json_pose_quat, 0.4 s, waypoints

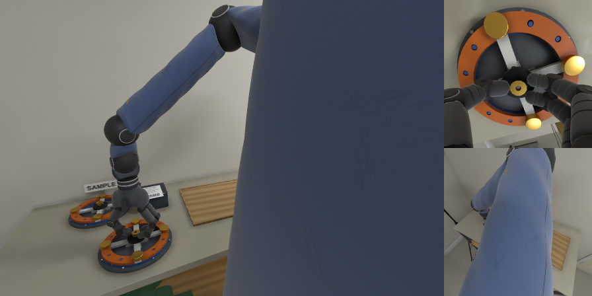R 699 173 40, 0 -1 -100, -51 -86 0, 24, tips 0 -24 158, 15 23 160, -15 23 160. Base. Camera 64 229 491, 82 -51 -26, -53 -85 -1
{"arm": {"position": [0.699, 0.173, 0.040], "rotation": [0.003, 0.965, -0.264, 0.002], "gripper": 0.024, "thumb": [0.000, -0.024, 0.158], "index": [0.015, 0.023, 0.160], "middle": [-0.015, 0.023, 0.160]}, "base": [0.000, 0.000, 0.000]}

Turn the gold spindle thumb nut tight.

{"arm": {"position": [0.698, 0.173, 0.041], "rotation": [0.000, 0.985, 0.172, 0.000]}}
